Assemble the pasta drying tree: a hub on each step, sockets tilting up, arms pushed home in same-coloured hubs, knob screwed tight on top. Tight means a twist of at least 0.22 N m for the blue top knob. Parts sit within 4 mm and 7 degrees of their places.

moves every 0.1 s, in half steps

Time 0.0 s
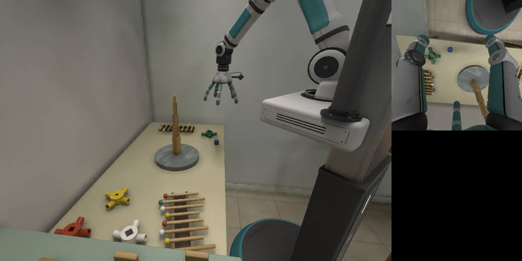C525 R536569506500600500419500442158t500410647i585472647m553573647r447573647l415472647e588440448

R503498501
Ri502499499l498499499
Ri510497495l490497495
Ri519494489l481494489
R503498498i518494489l482494489
Ri516495489l484495489
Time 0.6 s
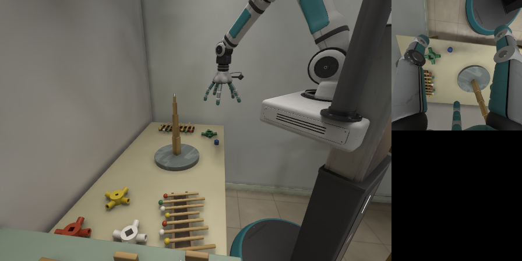C525 R536569506500600500419500442158t500410647i602467637m553573647r447573647l398467637e588440448

Ri513496490l488496490
hold
Rl495499496
Rl498500499
B503500500
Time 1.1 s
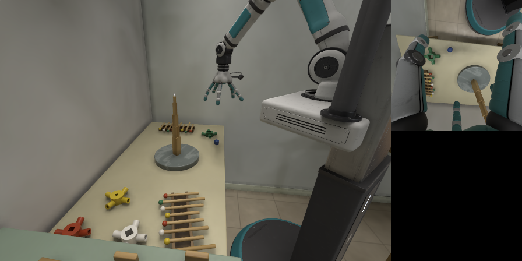C525 R536569506500600500419500442158t500410647i613463629m553573647r447573647l387464629e588440448

B510501500
B520501500
B530502500
Rl500499500 B538503500
B544503500
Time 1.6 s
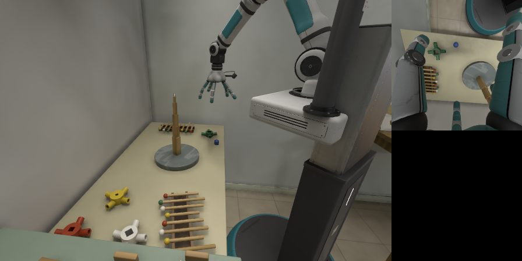C525 R529569515500600500419500442158t500410647i613463629m553573647r447573647l387464629e580440457

B547503500
B548503500
B547504500
B545503500
B540503499
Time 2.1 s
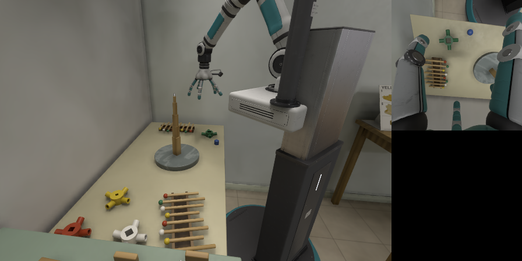C525 R511570537500600500419500442158t500410647i613463629m553573647r447573647l387463629e564440477

B532502499
B523502500
B513501500
hold
hold
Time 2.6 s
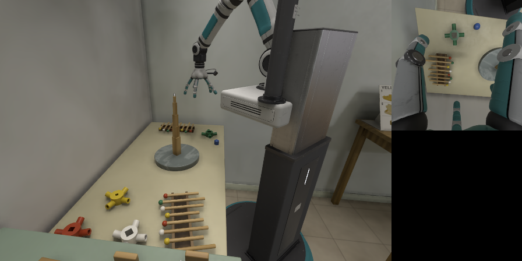C525 R506569543500600500419500442158t500410647i613463629m553573647r447573647l387463629e558440485

hold
hold
hold
hold
hold
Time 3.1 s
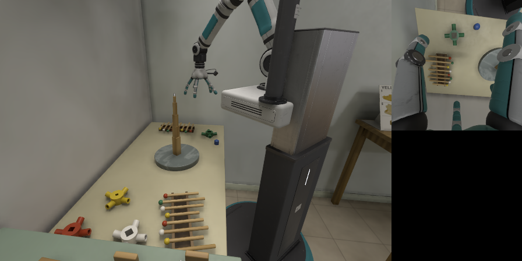C525 R506570543500600500419500442158t500410647i613463629m553573647r447573647l387463629e558441485

hold
R503502501
R503514501e498516501
R502530499e500532500
R503542498e500542500
R502544499e498544501
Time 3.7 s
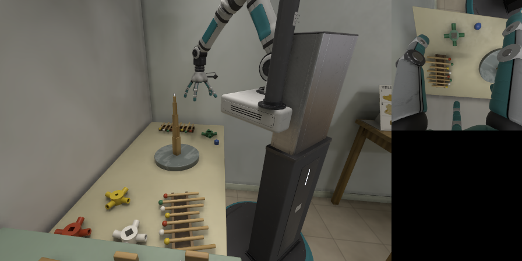C525 R506576543500600500419500442158t500410647i613463629m553573647r447573647l387463629e557446486

R503540501e500542500
R503526501e503534498
hold
hold
hold
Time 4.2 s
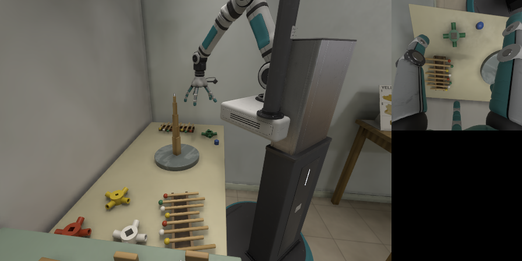C525 R506582543500600500419500442158t500410647i613463629m553573647r447573647l387463629e558453485

hold
hold
R504500500499504498500t500503500m499498500r501498500
R504500500499512498500t500506500m497495500r503495500
R503502501498522497500t500509500m495493500r505493500
